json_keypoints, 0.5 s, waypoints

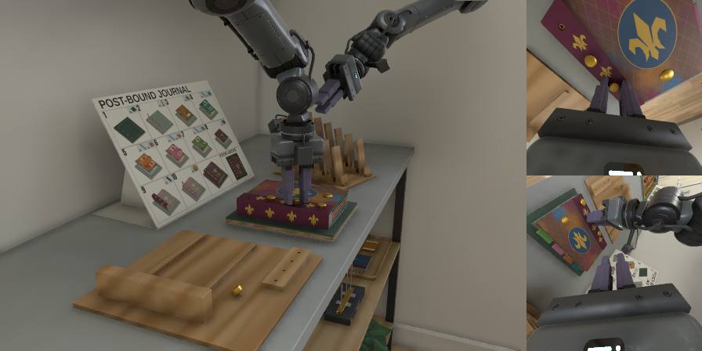R 337 -145 1061, 30 79 -54, 16 52 84, 13. L 336 12 894, 0 0 -100, -76 -65 0, 24. Base. Camera 23 872 1220, 39 -87 -29, -91 -41 -1
{"right": {"points": [301.1, -239.6, 1125.8, 334.4, -153.9, 1046.8, 339.6, -136.7, 1074.8]}, "left": {"points": [336.4, 11.4, 1014.1, 319.8, -2.3, 894.1, 352.8, 26.3, 894.2]}, "base": [0.0, 0.0, 0.000]}

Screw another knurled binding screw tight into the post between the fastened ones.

{"right": {"points": [301.3, -239.5, 1125.9, 334.7, -153.9, 1047.0, 339.8, -136.6, 1074.9]}, "left": {"points": [336.1, 11.5, 1014.1, 342.3, -9.0, 894.0, 328.8, 32.5, 894.2]}, "base": [-0.1, -0.1, 0.000]}
